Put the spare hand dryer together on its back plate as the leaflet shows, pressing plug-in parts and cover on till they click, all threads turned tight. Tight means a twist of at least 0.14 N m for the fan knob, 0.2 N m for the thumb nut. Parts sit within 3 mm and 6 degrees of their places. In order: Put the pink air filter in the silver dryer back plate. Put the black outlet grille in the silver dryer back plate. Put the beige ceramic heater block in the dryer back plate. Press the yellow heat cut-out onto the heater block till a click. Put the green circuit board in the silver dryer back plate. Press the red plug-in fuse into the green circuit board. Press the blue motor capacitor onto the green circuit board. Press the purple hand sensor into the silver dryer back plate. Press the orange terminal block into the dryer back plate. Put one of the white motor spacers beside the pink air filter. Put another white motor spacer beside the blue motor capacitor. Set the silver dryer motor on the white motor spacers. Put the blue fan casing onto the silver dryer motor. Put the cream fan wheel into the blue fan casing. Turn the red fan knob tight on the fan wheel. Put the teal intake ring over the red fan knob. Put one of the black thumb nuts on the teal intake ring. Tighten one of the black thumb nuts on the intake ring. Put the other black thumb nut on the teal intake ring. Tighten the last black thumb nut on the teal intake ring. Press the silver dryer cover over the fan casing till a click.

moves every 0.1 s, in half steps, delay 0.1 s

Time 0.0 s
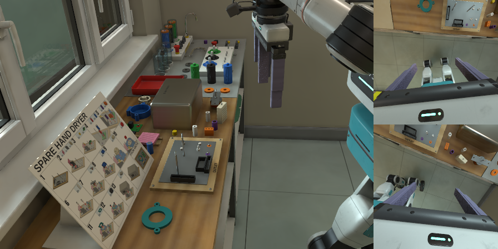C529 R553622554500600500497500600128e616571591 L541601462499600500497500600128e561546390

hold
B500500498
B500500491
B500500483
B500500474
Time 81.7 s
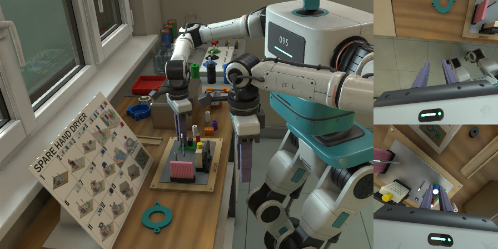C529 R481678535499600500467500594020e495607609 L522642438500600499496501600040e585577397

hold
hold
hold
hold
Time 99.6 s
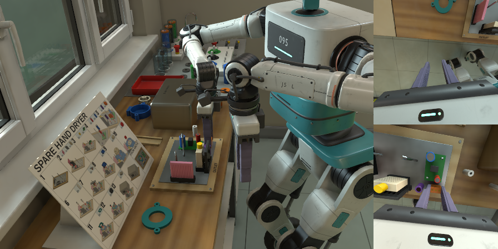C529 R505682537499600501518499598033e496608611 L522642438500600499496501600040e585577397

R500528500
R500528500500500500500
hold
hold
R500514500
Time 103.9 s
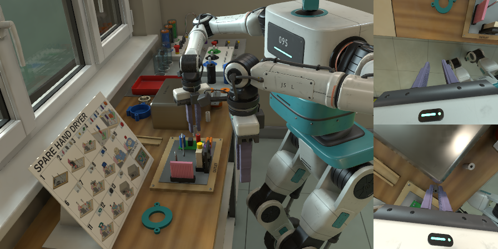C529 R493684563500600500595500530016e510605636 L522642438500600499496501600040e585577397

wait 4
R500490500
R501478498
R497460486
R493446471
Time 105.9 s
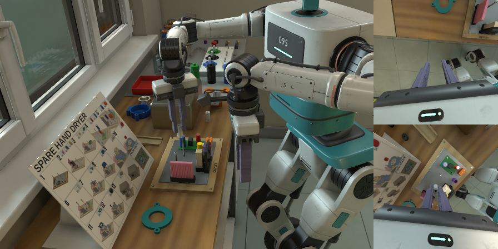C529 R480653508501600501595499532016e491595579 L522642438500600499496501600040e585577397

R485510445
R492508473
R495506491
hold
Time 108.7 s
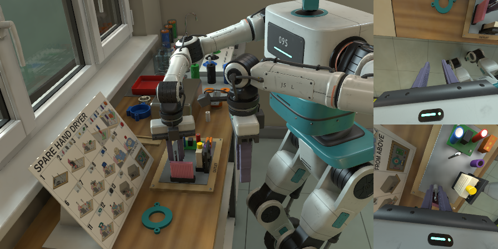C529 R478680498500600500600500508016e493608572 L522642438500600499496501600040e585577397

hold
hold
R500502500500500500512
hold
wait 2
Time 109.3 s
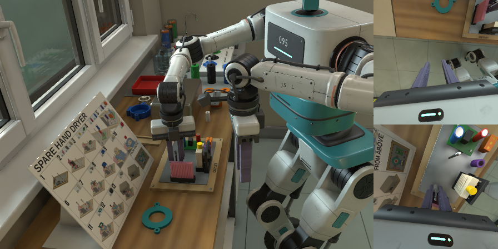C529 R478680498500600500600500508028e493608572 L522642438500600499496501600040e585577397

R500494500
R500484500
R498468499
R500448500
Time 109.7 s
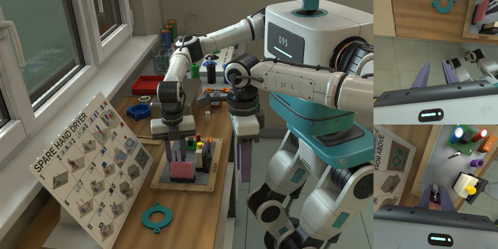C529 R478678498500600500600500508028e493606572 L522642438500600499496501600040e585577397

R500436500
R500430500
R502432505
R505440513500498500500
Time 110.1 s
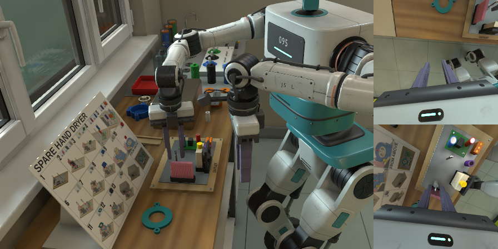C529 R478664498500600500600500508028e492599573 L522642438500600499496501600040e585577397

R510456533500492500520
R518478563500486500500
R526496586501480498500
R531508599501476498500
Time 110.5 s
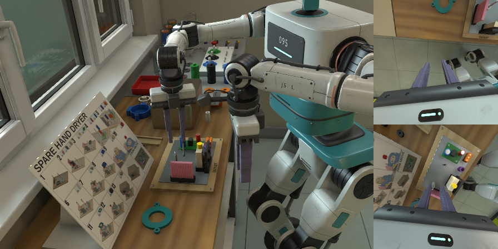C529 R481656508499600499599501516034e490597586 L522642438500600500496500600040e585577397

R534512602501476498500
R535514605503476499500
R535516605503476499500
R533520604501476498500
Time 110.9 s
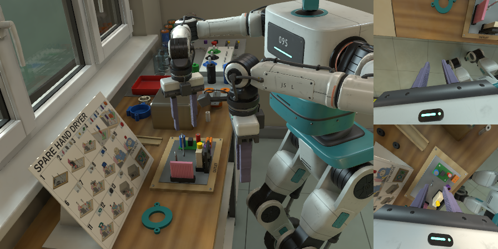C529 R488658531499600500594501534048e494599609 L522642438500600500496500600040e585577397

R533522604501476498500
R535522605501476498500
R533522604503476499500
R531522603503476499500
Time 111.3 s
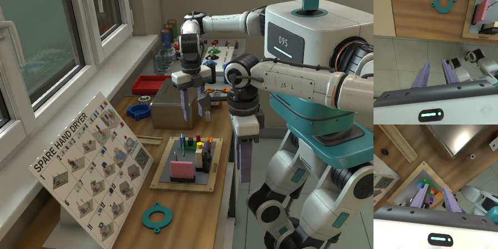C529 R495662554499600499586501550048e506600632 L522642438500600500496500600040e585577397

R532524601501476498500
R532526601501476498500
R532532597503478499500
R529540589503480499500
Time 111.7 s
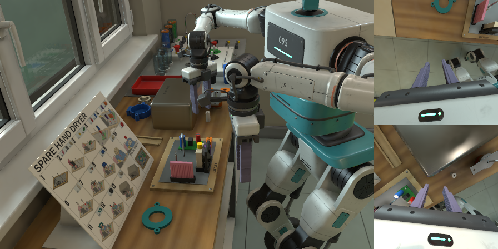C529 R502667574500600499577501564048e520598647 L522642438500600500496500600040e585577397

R522540569501484498500
R513530545500490500500
R506516522502494501500
R503506508
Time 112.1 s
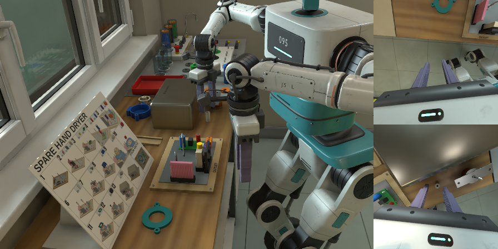C529 R506675589500600499569501573048e537595657 L522642438500600500496500600040e585577397

hold
hold
hold
R498508499
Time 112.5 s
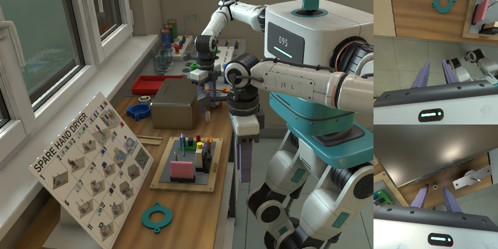C529 R507676590500600500568500573048e537595657 L522642438500600499496501600040e585577397

R498516499
R498526499
R498532499498500499500
R500528500
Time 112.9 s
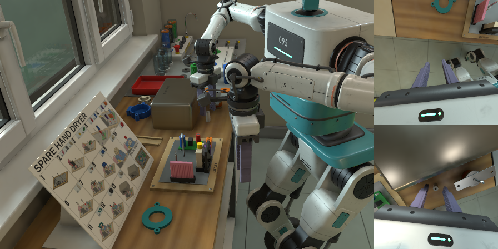C529 R507680590500600500568500573048e536596657 L522642438500600499496501600040e585577397

R500520500
R500510500
hold
hold
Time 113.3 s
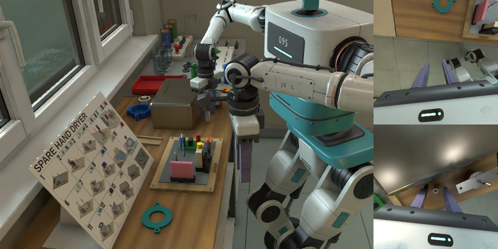C529 R507684590500600500568500573048e536597656 L522642438500600499496501600040e585577397

R500500500500500500460
R500500500500500500460
R500500500500500500460
hold
R500500500500500500460
R500500500500500500475
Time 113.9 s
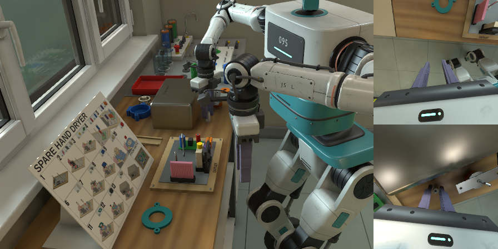C529 R507684590500600500568500573016e536597656 L522642438500600499496501600040e585577397

hold
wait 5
R500490500
R499478497
R494464484500498500500
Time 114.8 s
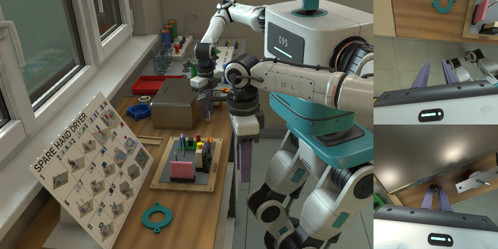C529 R506682589500600499568500573016e536596657 L522642438500600499496501600040e585577397

R488454467500496500500
R477454442500492500500e438508466
R470460419500490500500e411510444
R466462409500490500500e406514431
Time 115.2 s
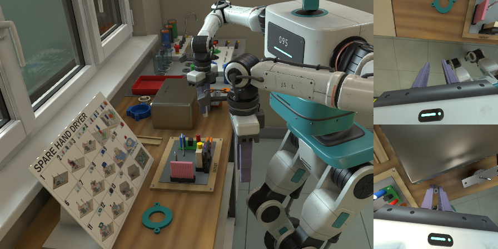C529 R502672577500600500564500577016e523598649 L522642438500600499496501600040e585577397

R466464407500488500500e411512420
R467466405500488500500e418502418
R465464404500488500500
R465464404498488499500
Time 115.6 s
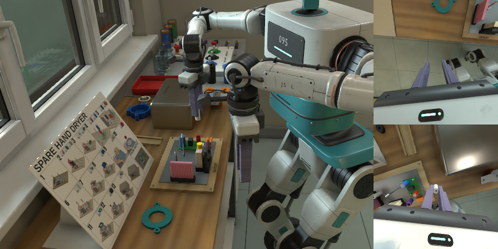C529 R494664557501600501557499582016e505599631 L522642438500600499496501600040e585577397

R465464404497488501500
R466464407499490502500
R466466407499490502500
R468476414497488501500
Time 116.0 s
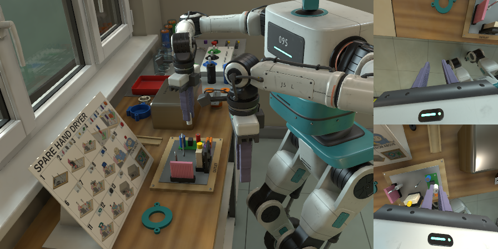C529 R487656536501600500550499587016e494597610 L522642438500600499496501600040e585577397

R472486424497490501500
R480498450499494502500
R490506474
hold
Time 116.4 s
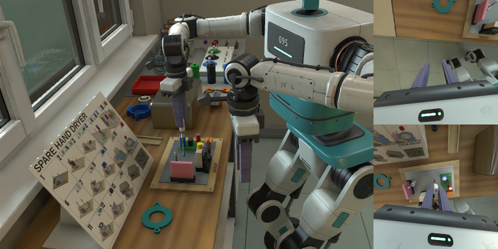C529 R483655524501600500545500589016e491596599 L522642438500600499496501600040e585577397

R498502499
hold
hold
R500506500500502500500
R502512501500506500500
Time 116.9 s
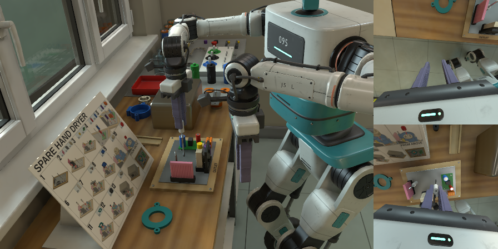C529 R482655524500600500545500589016e491596598 L522642438500600499496501600040e585577397

R502512501500512500500
R500510500500518500500
R498508499500518500500
R498508499500518500500
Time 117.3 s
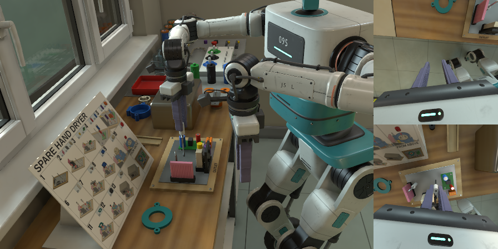C529 R483657524500600500553500585016e491597598 L522642438500600499496501600040e585577397

R500506500500518500500
R502504501500516500500
R502502501498510499500
hold
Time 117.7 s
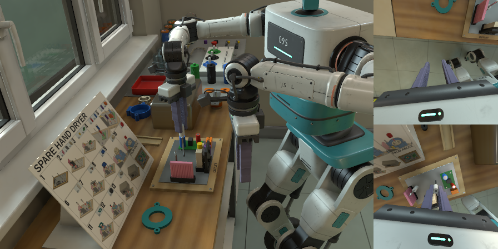C529 R483659524500600500564500577016e491598598 L522642438500600499496501600040e585577397

hold
hold
R500512500
R500526500
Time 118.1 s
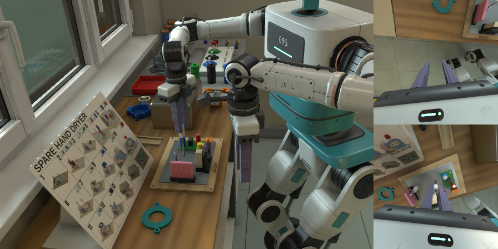C529 R483659524501600499565500576016e492599599 L522642438500600499496501600040e585577397

R498540499
R498552499
R500558500
R500554500
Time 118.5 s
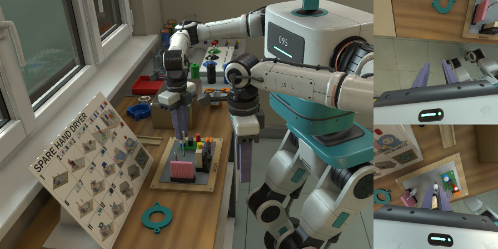C529 R483667524501600499565500576016e492602599 L522642438500600499496501600040e585577397

R500548500
R500542500
R500528500
R500516500
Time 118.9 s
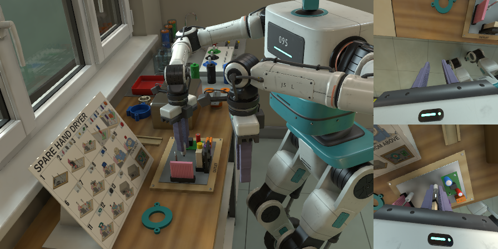C529 R483679524501600499565500576016e493608599 L522642438500600499496501600040e585577397

hold
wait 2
R500502500500500500512
hold
hold
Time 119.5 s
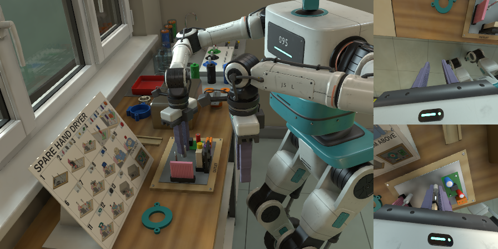C529 R483680524501600499565500576016e493608598 L522642438500600499496501600040e585577397

hold
hold
hold
R500494500
R500484500
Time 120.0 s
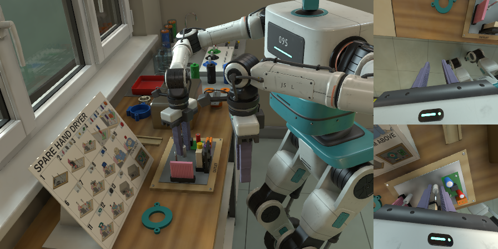C529 R483680524501600499565500576028e493608598 L522642438500600499496501600040e585577397

R500468500
R500448500
R500436500
R500430500
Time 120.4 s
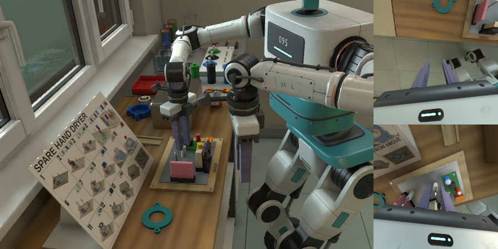C529 R482671524501600499565500576028e492603599 L522642438500600499496501600040e585577397

R502432505500502500540
R505438513500504500540
R513454536503510499540
R522474564503520499540
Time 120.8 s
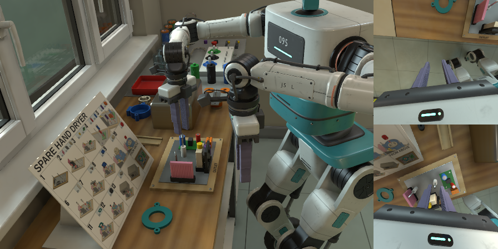C529 R483657526500600499566501575038e492598602 L522642438500600499496501600040e585577397

R530490585500526500533
R536500598500530500500e536494603
R538504604501532498500 Le502494501
R539504605501532498500
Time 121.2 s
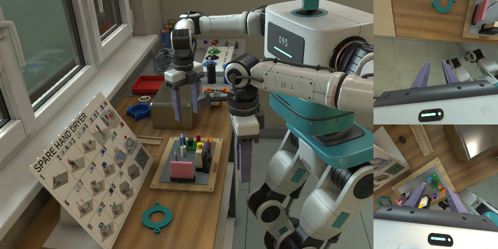C529 R490655545500600499580501560070e500596623 L522642438500600500496500600040e585577397

R539502605501532498500
R538504604501532498500
R538504604501532498500
R537504606503532499500
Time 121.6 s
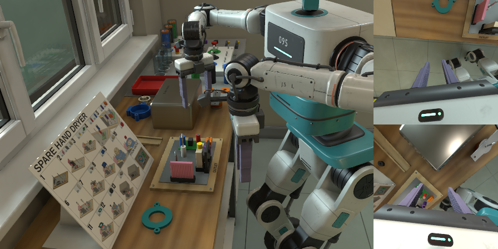C529 R499656568500600499592501538082e517595645 L522642438500600500496500600040e585576397

R537504606503530499500
R538502604501530498500
R538502604501532498500
R538504604503532499500
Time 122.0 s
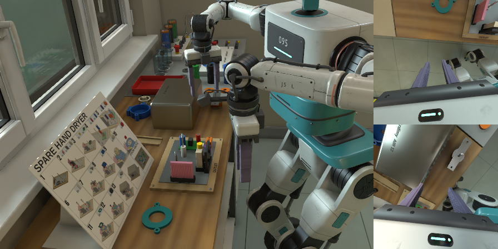C529 R507656591500600499599500515082e545591660 L522642438500600500496500600040e585576397

R536506603503530499500
R535512600501530498500e632486512
R531526583500526500500
R521542557502518501500
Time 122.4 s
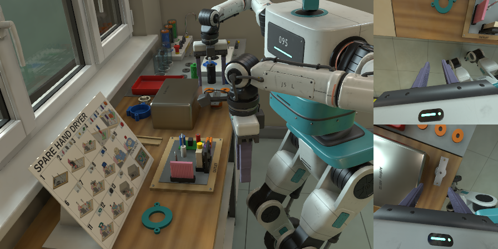C529 R514658611500600499600500495082e568588663 L522642438500600500496500600040e585576397

R512550533503510499500
R503552514
R501546503
R500532500
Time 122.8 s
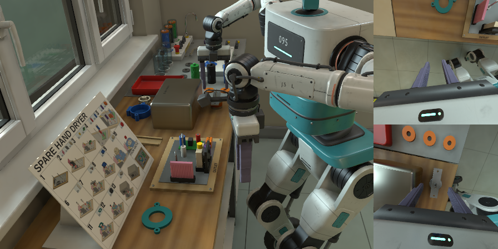C529 R517670619500600499599500486082e576585663 L522642438500600499496501600040e585576397

R500516500
hold
hold
R500500500
